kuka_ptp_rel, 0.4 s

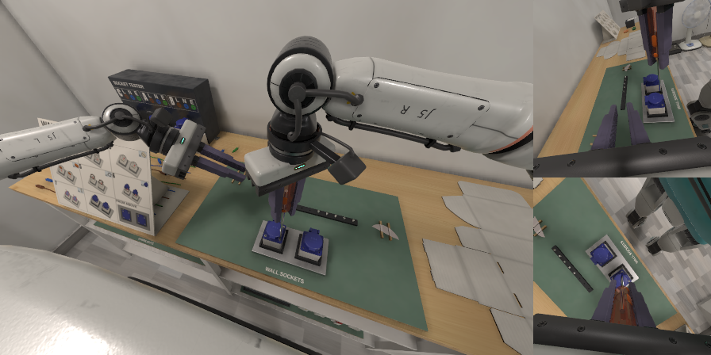R joints 96 4 -82 99 -82 97 -129, 346 53 222, 0 0 -100, -71 70 0, 25. L joints 47 81 -53 117 -54 48 -69, 430 187 216, 26 -79 -55, -96 -18 -19, 20. Torso joints 378. Base. Camera 144 24 546, 64 21 -74, 31 -95 0

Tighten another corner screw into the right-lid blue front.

R: PTP_REL {A1 1.80, A2 0.63, A3 -1.59, A4 1.11, A5 1.21, A6 -2.02, A7 51.87}
R: GRIP(0.0)
L: PTP_REL {A1 0.01, A2 0.04, A3 0.01, A4 0.05, A5 0.01, A6 -0.01, A7 0.03}
